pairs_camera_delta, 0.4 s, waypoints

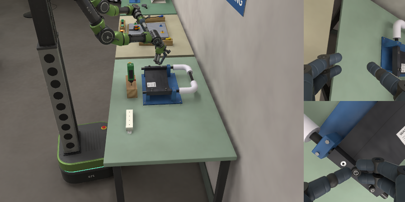R 64 -271 2000, 2 81 58, -61 47 -64, 7, tips 0 -13 129, 12 11 130, -12 12 130. L -28 -550 2256, 49 86 13, 5 12 -99, 41, tips 0 30 145, 12 -29 146, -12 -29 146. Base. Camera 1049, -1 -82 -57

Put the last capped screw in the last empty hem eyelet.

R: position x=+9 y=-16 z=+22 rotation rx=+0.3 ry=-0.4 rz=-0.4 grip=-1 thumb thumb_x=+0 thumb_y=+2 thumb_z=-1 index index_x=+0 index_y=-1 index_z=+0 middle middle_x=+0 middle_y=-1 middle_z=-1 | L: position x=+0 y=+0 z=+0 grip=+1 thumb thumb_x=+0 thumb_y=+0 thumb_z=+0 index index_x=+0 index_y=+0 index_z=+0 middle middle_x=+0 middle_y=+0 middle_z=+0 | base forward=+0 left=+0 turn_left=+0.0
